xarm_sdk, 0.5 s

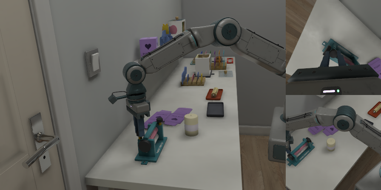R 598 372 108, 0 -1 -100, 77 -63 1, 24. Base. Camera 122 1201 543, 46 -84 -30, -89 -45 -8
arm.set_servo_cartesian([598.4, 371.7, 107.6, 179.7, 0.3, 50.7])
arm.set_gripper_position(184)
base.move(0.0, 0.0, 0.0)

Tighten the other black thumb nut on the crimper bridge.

arm.set_servo_cartesian([599.0, 372.6, 107.4, 180.4, -0.4, -12.7])
arm.set_gripper_position(0)
